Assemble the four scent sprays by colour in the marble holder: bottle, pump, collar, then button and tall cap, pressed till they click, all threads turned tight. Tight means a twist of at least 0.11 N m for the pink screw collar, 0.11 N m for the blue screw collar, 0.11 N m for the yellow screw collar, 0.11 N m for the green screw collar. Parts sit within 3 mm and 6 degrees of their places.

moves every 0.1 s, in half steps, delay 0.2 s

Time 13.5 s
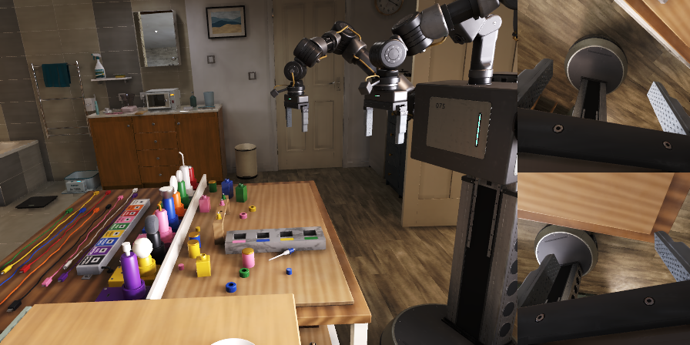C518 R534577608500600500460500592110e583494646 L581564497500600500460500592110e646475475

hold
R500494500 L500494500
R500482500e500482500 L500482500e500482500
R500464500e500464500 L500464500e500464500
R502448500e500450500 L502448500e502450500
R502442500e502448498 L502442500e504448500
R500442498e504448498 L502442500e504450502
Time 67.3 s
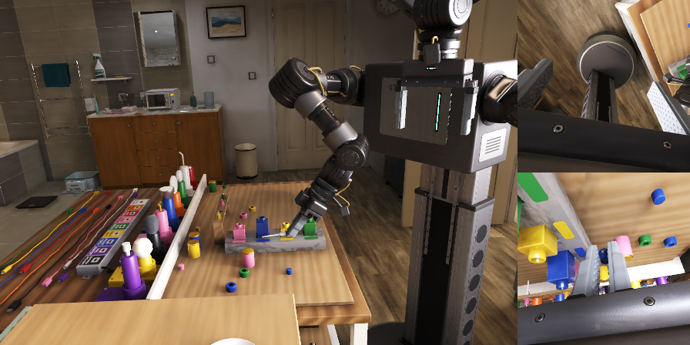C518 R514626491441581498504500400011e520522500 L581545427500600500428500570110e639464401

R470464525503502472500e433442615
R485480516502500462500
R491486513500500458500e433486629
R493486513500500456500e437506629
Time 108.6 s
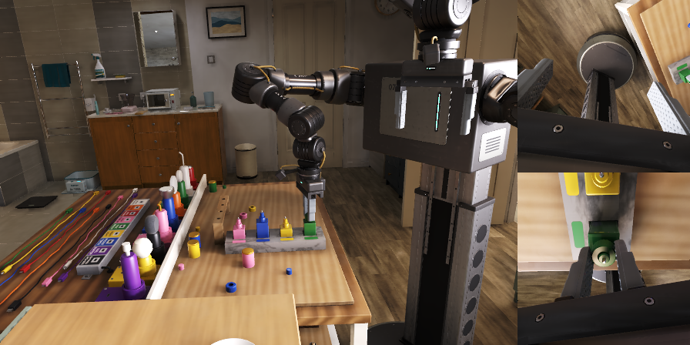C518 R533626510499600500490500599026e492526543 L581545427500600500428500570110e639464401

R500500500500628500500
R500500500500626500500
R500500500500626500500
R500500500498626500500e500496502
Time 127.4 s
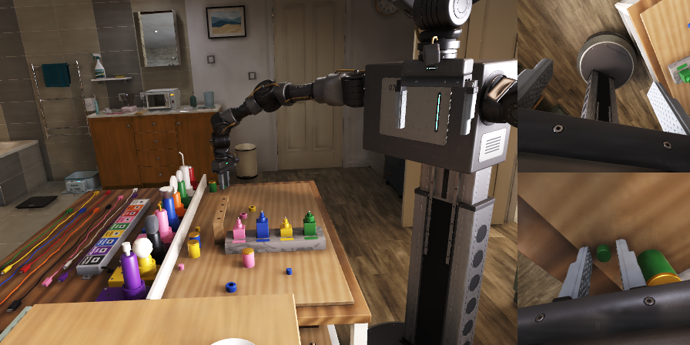C518 R456646644500600500453500412026e509546630 L581545427500600500428500570110e639465401

hold
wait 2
R507486487500496500500
R517474472500490500500
R532464442500480500500
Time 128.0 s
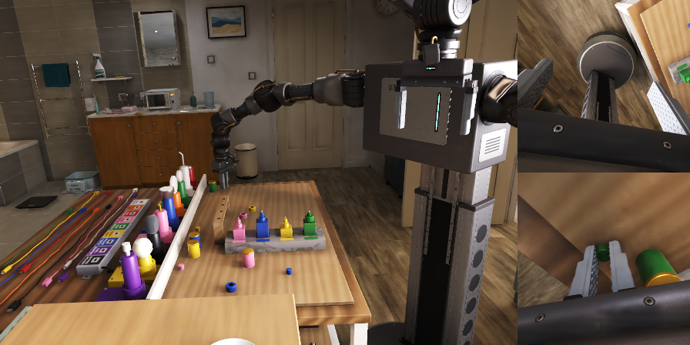C518 R456646644500600500453500412015e509546630 L581545427500600500428500570110e639465401

R548464419500474500500
R556466402500468500500
R560470397498466498500
R560474397498466498500
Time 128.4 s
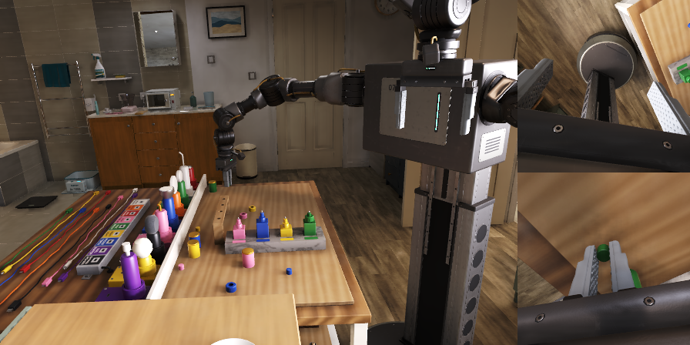C518 R462640633500600501465500406015e515541637 L581545427500600500428500570110e639465401

R560476395498466498500
R560476395500468498500
R560476395500468498500
R560476395500468498500
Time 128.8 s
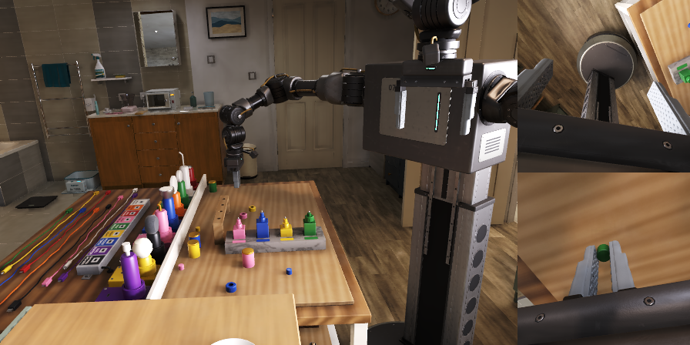C518 R473635613500600500487500401015e520540642 L581545427500600500428500570110e639465401

R560476395500466498500
R560478395498466498500e467486469 Le500500498
R562478395498466498500
R560476395500468498500
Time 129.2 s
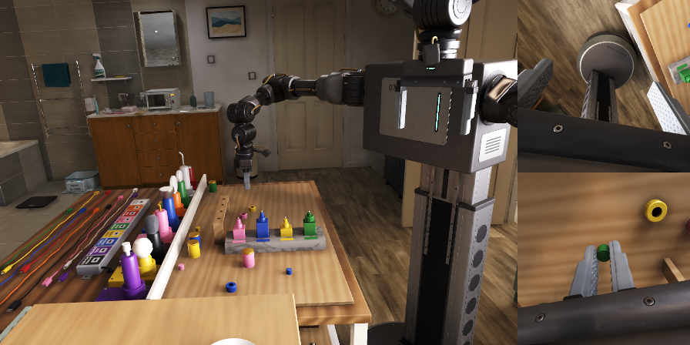C518 R484630594500600501508501400015e518539640 L581545427500600500428500570110e639465401

R560476395500468498500
R560476395500466498500
R560476397500466498500e439478418
R562476395500466500500e435462398
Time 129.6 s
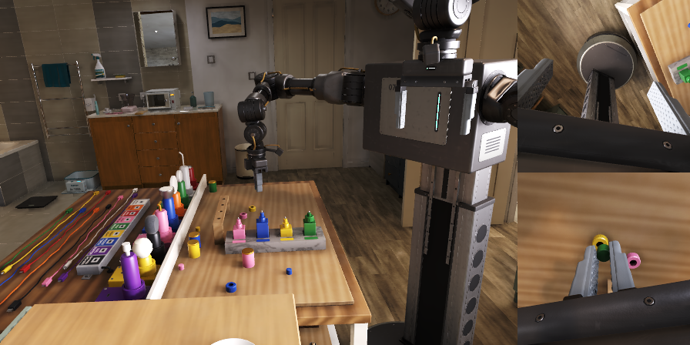C518 R496626574500600500530500404015e509536631 L581545427500600500428500570110e639465401

R560476397500468500500e438458388
R560476395500468500500e443462375
R560474395500466498500e452462366
R560476395500466498500e463452351
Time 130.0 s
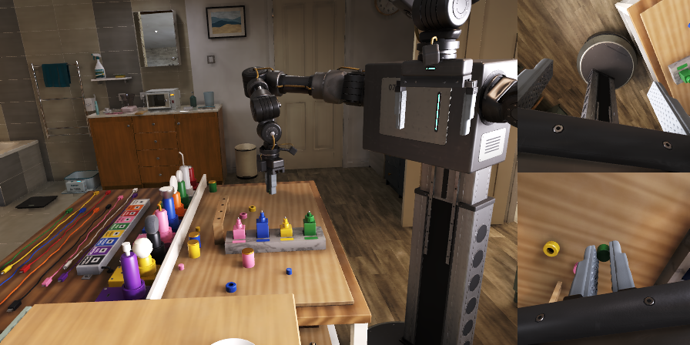C518 R506622557500600500548501412015e497531612 L581545428500600500428500570110e639465401

R560478397500468498500e475456350
R560478395498468500500e487464349
R562482397498468500500e497476354
R562486395500466498500
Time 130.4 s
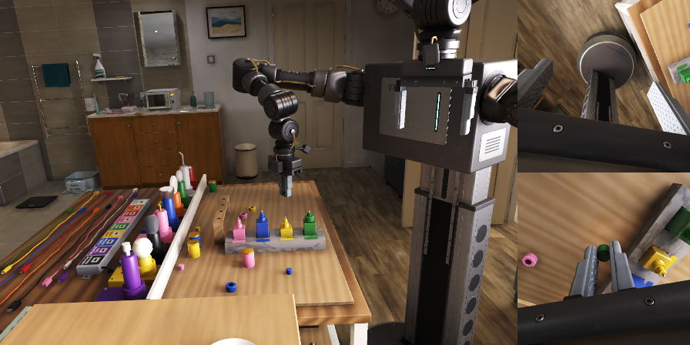C518 R518617535500600501567501426015e490522584 L581545427500600500428500570110e639464401

R558494400500468498500
R548508417500474500500
R534520442498484500500
R517520470498492500500
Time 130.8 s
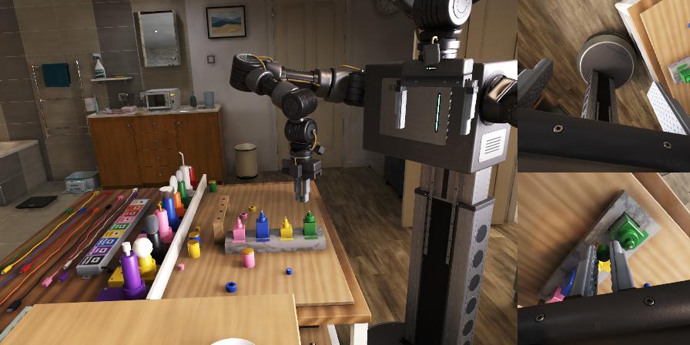C518 R530615516500600501582500442015e490519557 L581545427500600500428500570110e639465401

hold
R500502500
hold
hold
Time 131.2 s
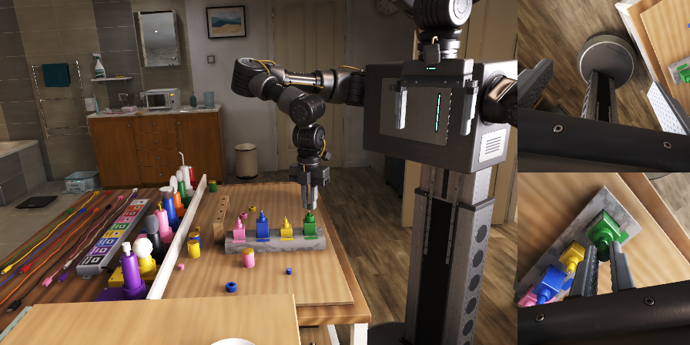C518 R533618510500600500585500447015e492522546 L581545427500600500428500570110e639465401

R500508500
R500516500
R500516502
R500508502
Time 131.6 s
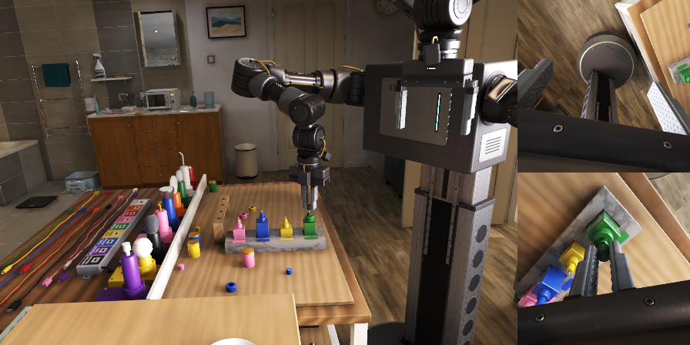C518 R533618510500600500585500447015e492522546 L581545427500600500428500570110e639465401

hold
R500504502502500500500
hold
hold
R500512502
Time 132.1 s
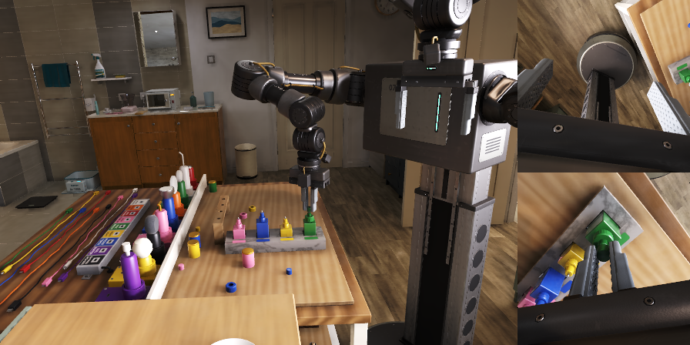C518 R533619510500600500585500447015e492524546 L581545427500600500428500570110e639465401

R500520500
R500526500
R502528500
R502526500
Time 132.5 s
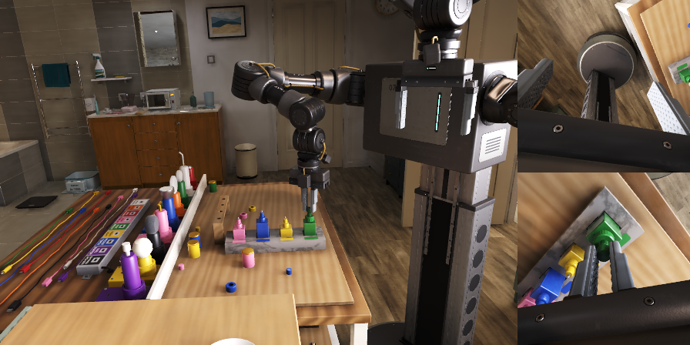C518 R533620510500600500585501447015e492524545 L581545427500600500428500570110e639465401

hold
hold
hold
R502510500
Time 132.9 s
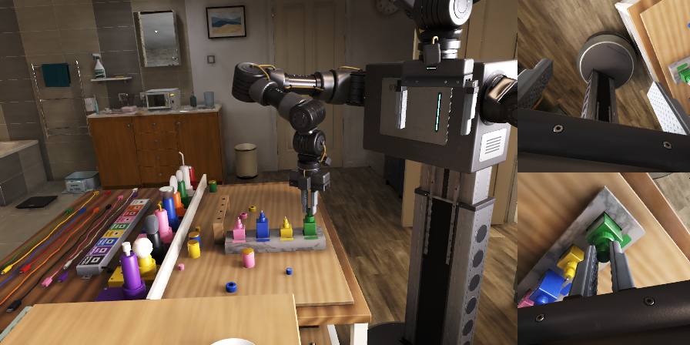C518 R533622510499600500585501447015e492526545 L581545428500600500428500570110e639465401

R500502500
R500500500
R502498500500500498513
hold
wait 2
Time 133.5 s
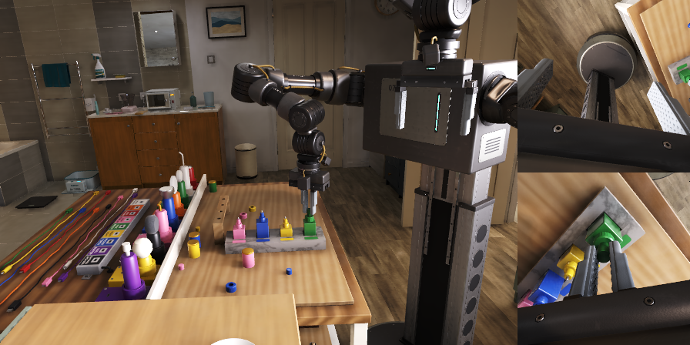C518 R533622510500600501585500447015e492526545 L581545427500600500428500570110e639465401

R498496500
R496478504e503472506
R491458513500498500520
R472454541
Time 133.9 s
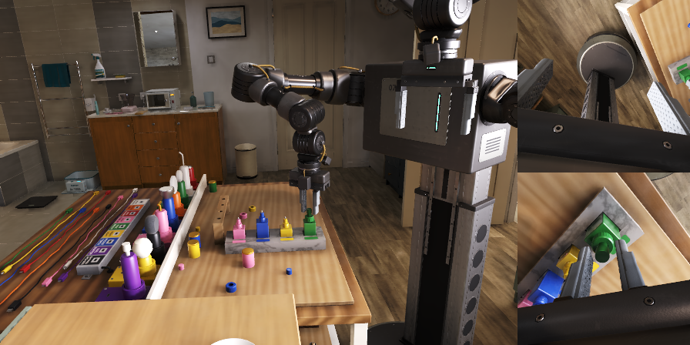C518 R533621510500600500585500447028e491526545 L581545427500600500428500570110e639465401

R451468571500494500500
R435486593500494500500
R430498602500494500500
R428506602500494500500
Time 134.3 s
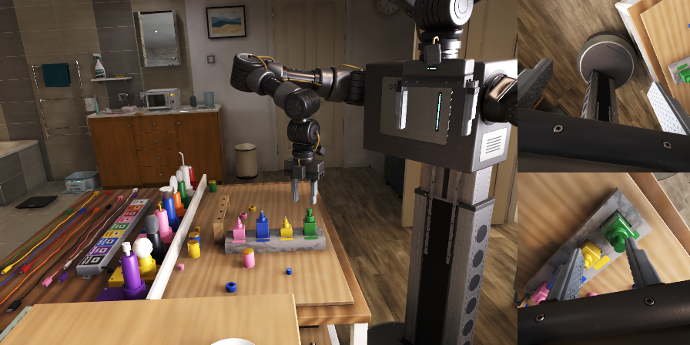C518 R528614517500600500585500448048e490519556 L581545427500600500428500570110e639464401

R430510600500492500500e513514649
R431512597
R431512597500494502500
R432514599500494502500
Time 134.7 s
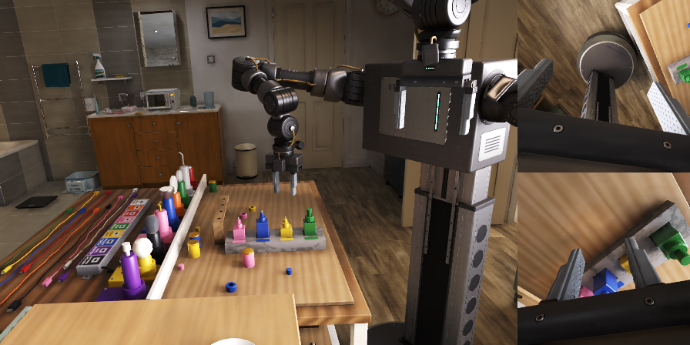C518 R515614536501600500588499452048e490521585 L580545428500600500428500570110e639464401

R430514600502492502500
R430514600502492500500
R429514598500492500500e550520593
R431514597500494500500e548516582
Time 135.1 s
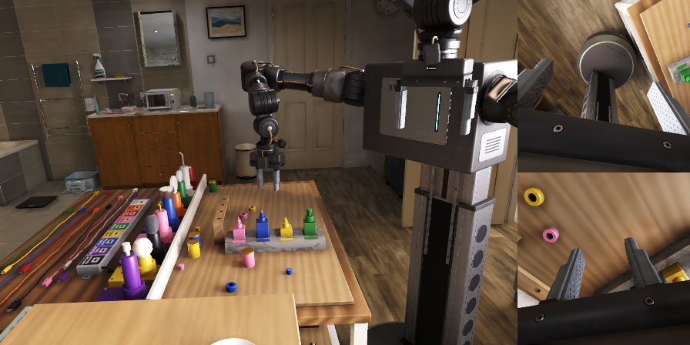C518 R502617554500600500590500456048e497526610 L581545427500600500428500570110e639465401

R431514597500494502500
R431512597502492502500
R432514599502492502500
R430514600500492502500
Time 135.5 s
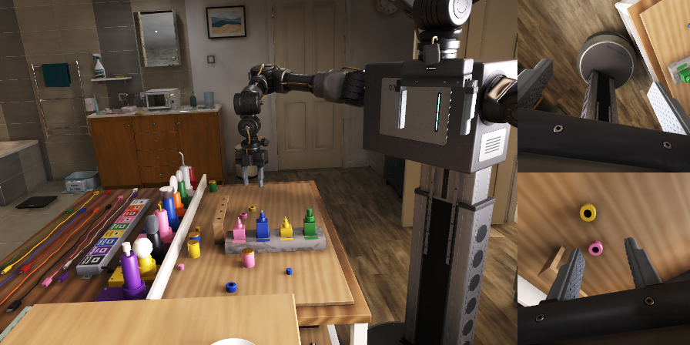C518 R488620573501600500591499460048e506529626 L581544427500600500428500570110e639465401

R429514598500494502500
R429512596500494500500
R429512596502494500500
R429514596502492502500
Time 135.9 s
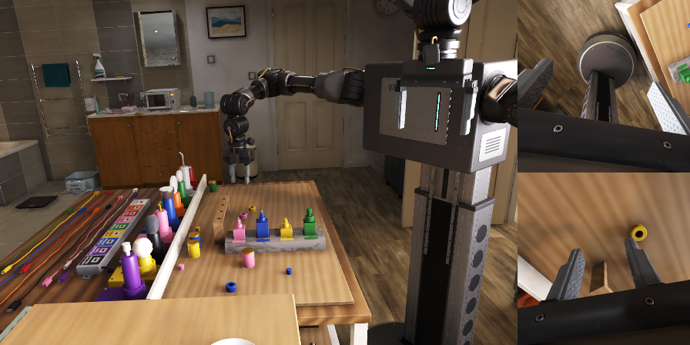C518 R475622592500600500593500464048e513533635 L581545427500600500428500570110e639465401

R429514598502492502500e491500489
R429514598500492502500e484496482
R427514596500492502500e471500469
R429516594e463514455
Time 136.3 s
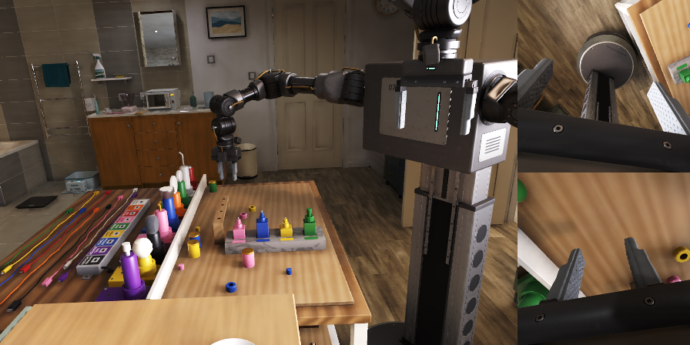C518 R463625610501600500595499468048e513535635 L581545427500600500428500570110e639465401

R431520591502494502500e452520441
R441524576502494502500
R455524555
R473518529
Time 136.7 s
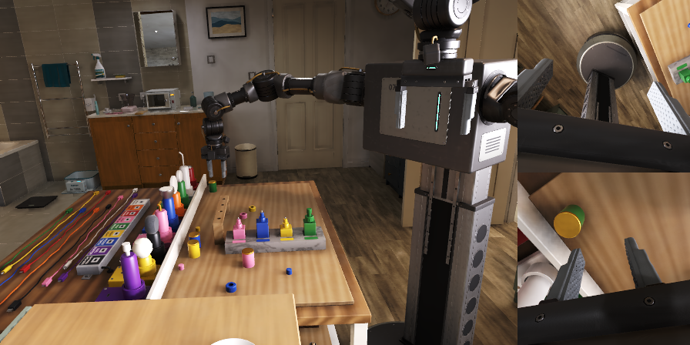C518 R450628629501600500596499472048e506536627 L581545427500600500428500570110e639465401

hold
hold
hold
hold
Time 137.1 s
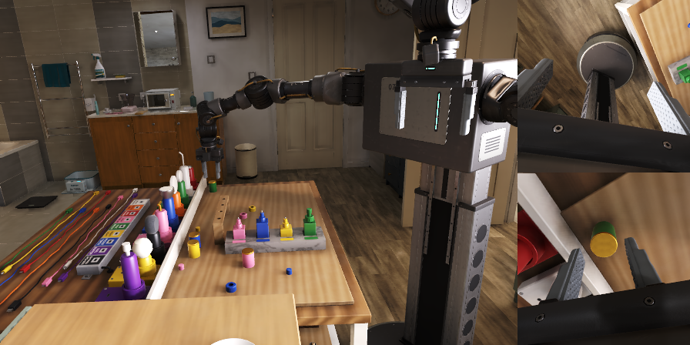C518 R444632637500600500596500474048e501541618 L580545427500600500428500570110e639464401

R500524496
R500548496
R500558496
R500548500498500500500
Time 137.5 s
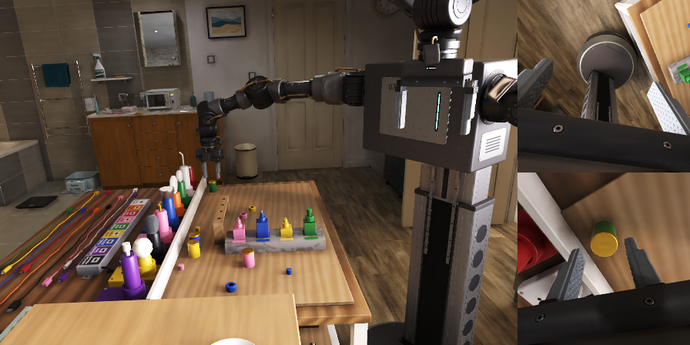C518 R444633637500600501596500474048e500541618 L581545427500600500428500570110e639464401

R500528500
hold
hold
R500498500500500500460
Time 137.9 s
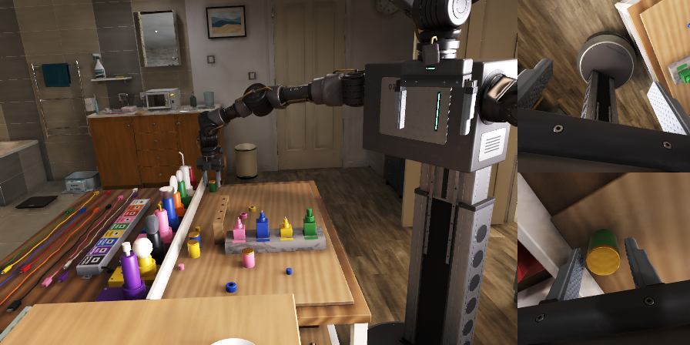C518 R444641636500600500596500474048e499548616 L581545427500600500428500570110e639464401

R500500500500500500460
R500502500500500500460
R500500500500500500460
R500500500500500500467
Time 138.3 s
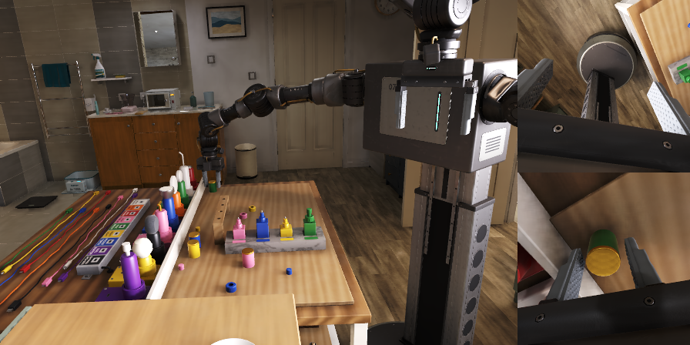C518 R444642636500600500596500474048e499548615 L581545427500600500428500570110e639464401

hold
hold
hold
R509486489500494500500
R519472474500490500500
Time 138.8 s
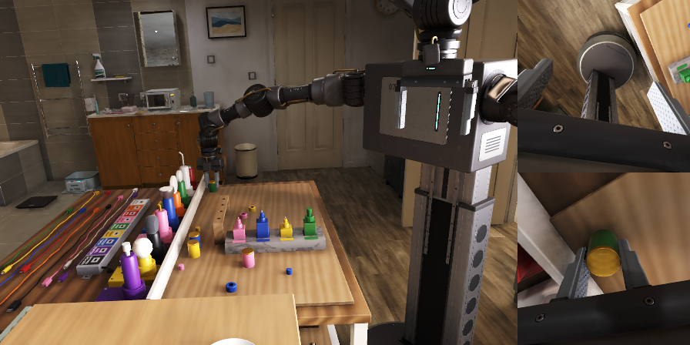C518 R443642636500600500596500474033e499548615 L581545427500600500428500570110e639464401

R539462446500482500500
R556460422500474500500
R567460407500470500500
R571464402500468498500
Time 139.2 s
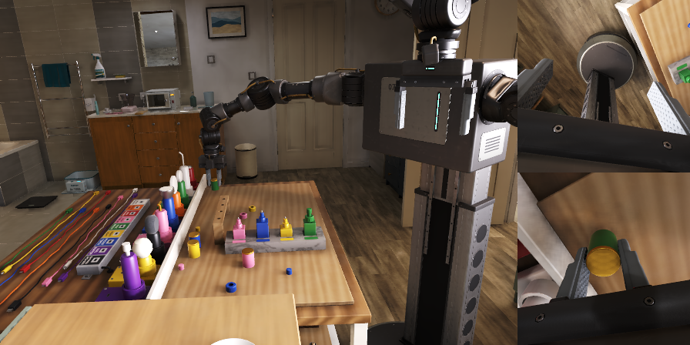C518 R448637630500600500598500482033e503542622 L581545427500600500428500570110e639464401

R570470400500468498500
R570472400500468498500
R570472400500470498500
R572470400498470498500
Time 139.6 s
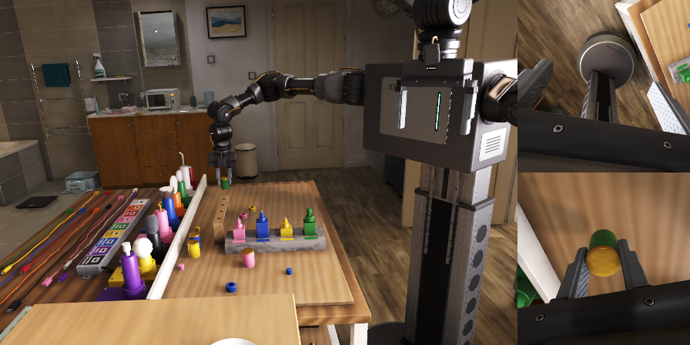C518 R459631614499600501600501500033e511537633 L581545427500600500428500570110e639464401

R572472400498470498500
R572472400500468498500e486484483
R570472400500468498500e477480472
R570472400500468496500
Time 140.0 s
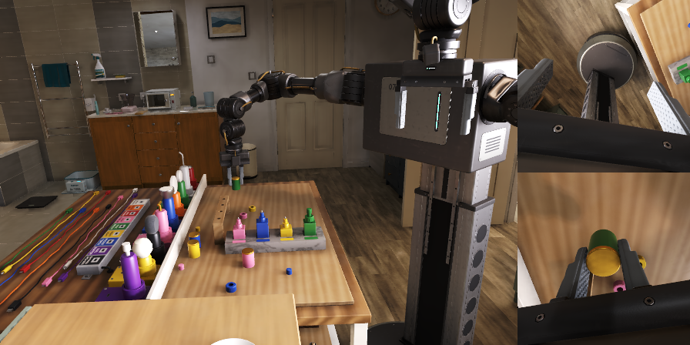C518 R474625593499600500598501522033e513536635 L581545427500600500428500570110e639464401

R572472400500470496500
R572472400500470498500
R572472400500470498500
R572472400500468498500
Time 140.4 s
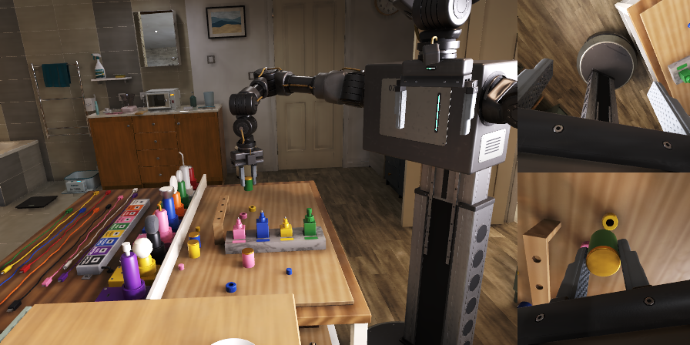C518 R487620574499600500591501542033e508532629 L581545427500600500428500570110e639465401

R570472400500468498500e450456407
R570474400500470498500e453444390
R570472400500470498500e458444380
R573472402500470498500e465454375
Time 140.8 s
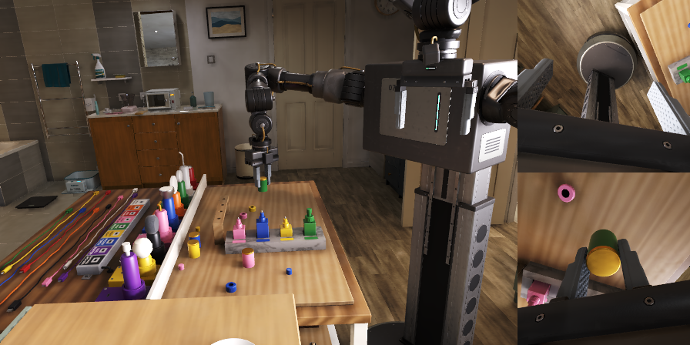C518 R500614556499600500580501559033e499527615 L581544428500600500428500570110e639465401

R571472402500468498500
R571474402500468498500
R570476400500470498500
R572480400500470498500
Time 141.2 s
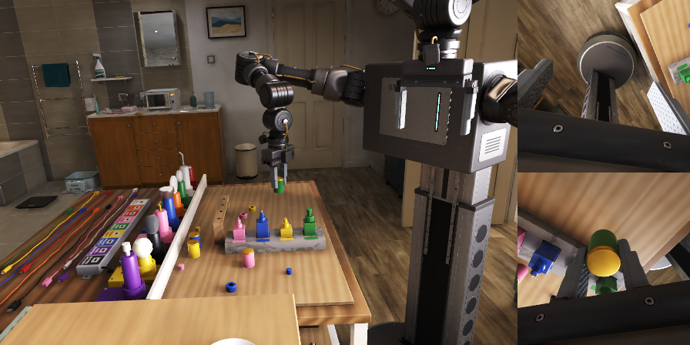C518 R513609537499600500567500574033e492517591 L581545427500600500428500570110e639465401

R570492400500470498500e509478354
R569504407500470500500
R553524426500476500500
R535536452498484500500
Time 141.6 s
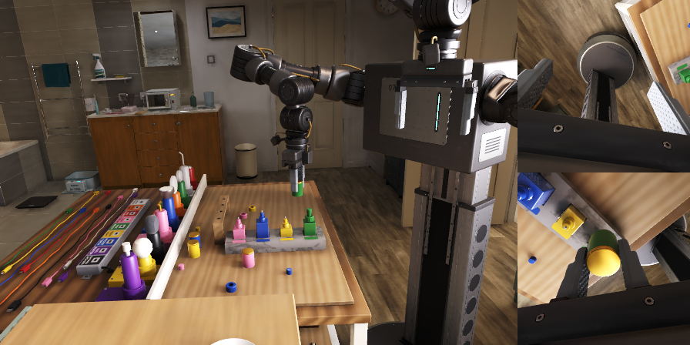C518 R527606518500600500551500586033e491512564 L581545427500600500428500570110e639465401

R516530478
R503514494
hold
hold
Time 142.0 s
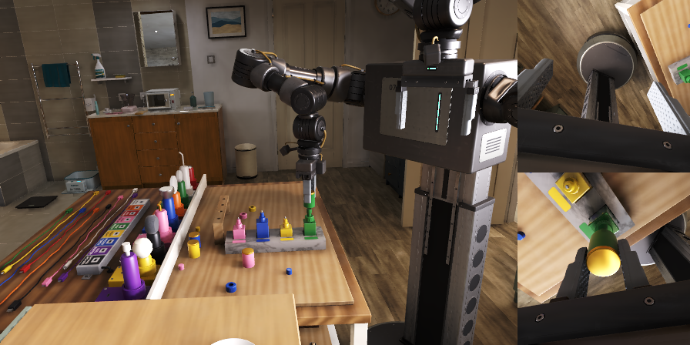C518 R533611510500600500542500591033e493515547 L581545427500600500428500570110e639465401

hold
R500516500
R500532502
R500550502
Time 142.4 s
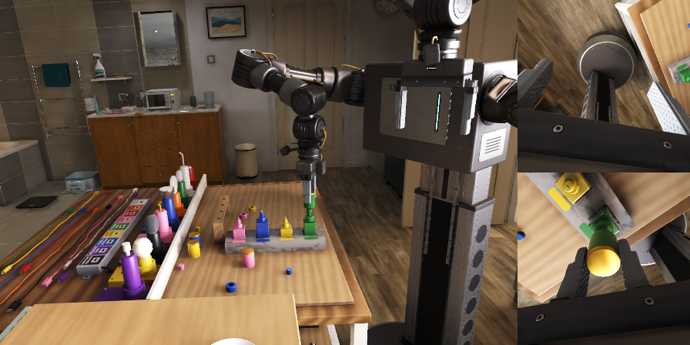C518 R533611510500600500542500591033e493516547 L581545427500600500428500570110e639465401

R500554502
R500546500502500500500
R500532500
R500516500
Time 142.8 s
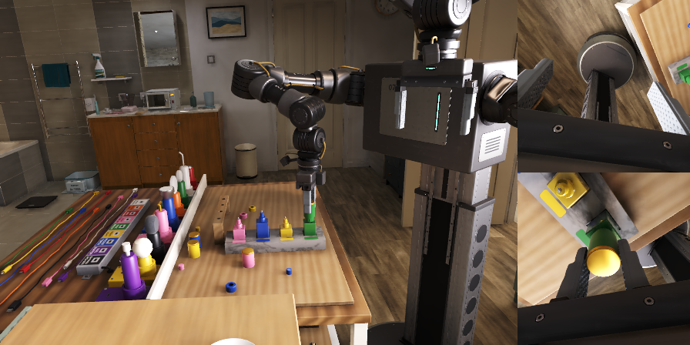C518 R533621510500600500542500591033e492523545 L581545427500600500428500570110e639465401

hold
hold
hold
hold
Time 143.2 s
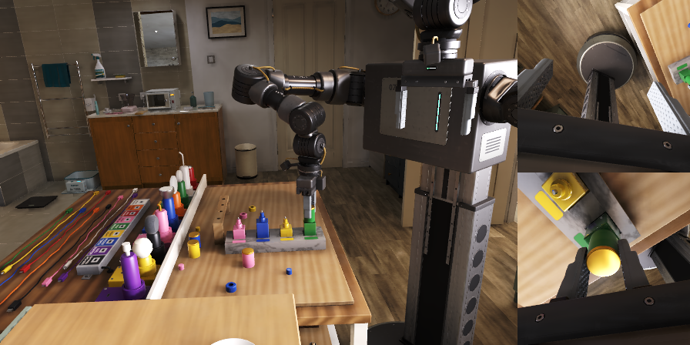C518 R533623510500600501542500591033e492527544 L581545427500600500428500570110e639465401

R500512500
R500520500
R500526500
R500530500
R500530500500500498500
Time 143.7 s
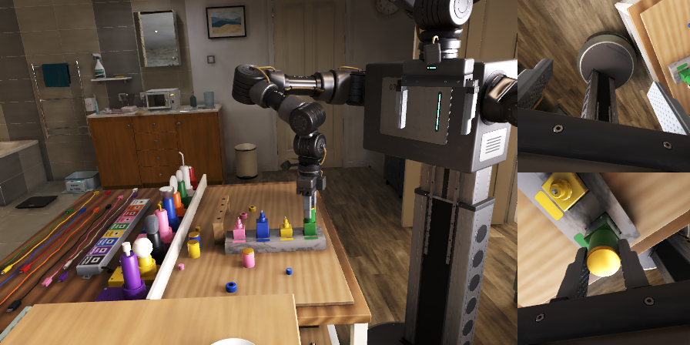C518 R533624510499600501542500591033e492527544 L581544428500600500428500570110e639465401

hold
hold
hold
R500514500
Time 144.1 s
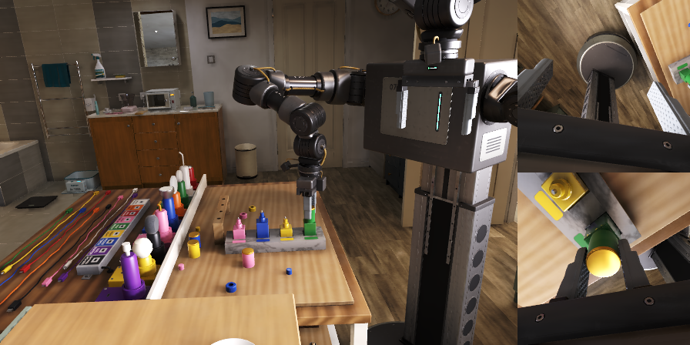C518 R533624510499600500542500591033e491528544 L581545428500600500428500570110e639465401

R500504500
R500500500
R500500500500500498513
R500500500500500500500
hold
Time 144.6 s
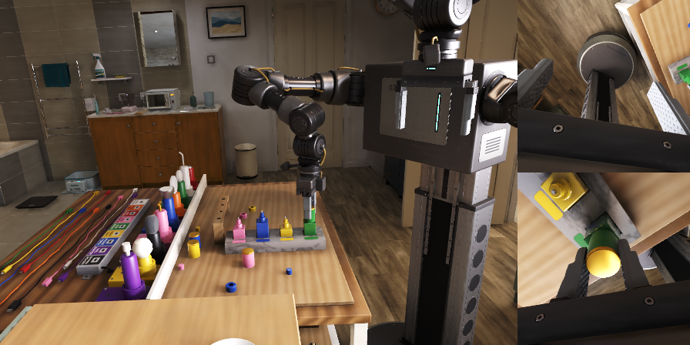C518 R533624510500600500542500591033e491528544 L581545427500600500428500570110e639465401

hold
R500494500
R500472500e504468502
R498448504500500500495e505446512
